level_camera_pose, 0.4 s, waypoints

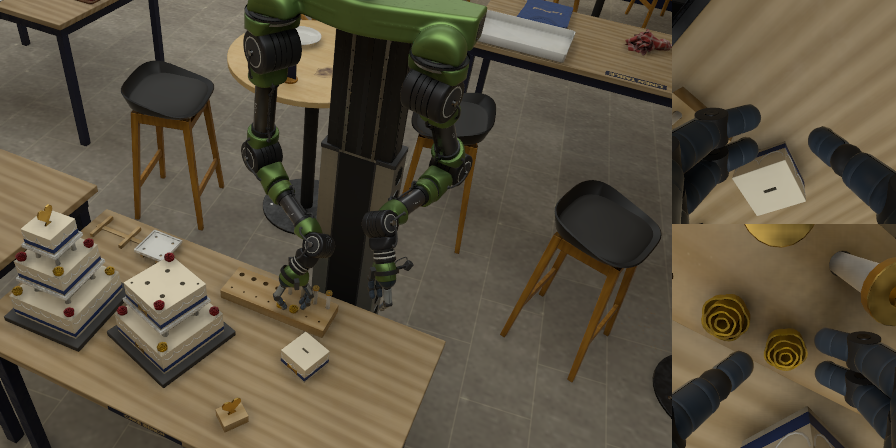R -18 1504 1327, 2 100 -7, 97 0 24, 38, tips 0 -28 145, 12 27 147, -12 27 147. L 222 1342 1217, 0 100 1, 31 1 -95, 30, tips 0 24 145, 12 -23 146, -12 -23 147. Base. Camera 2293, 5 66 75, 100 -7 0
R495876582502600493597500524038t500500500i500500500m500500500 L556836554500600501531501405030t500500500i500500500m500500500 B500500500

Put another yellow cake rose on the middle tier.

R495880582502600493597500524037
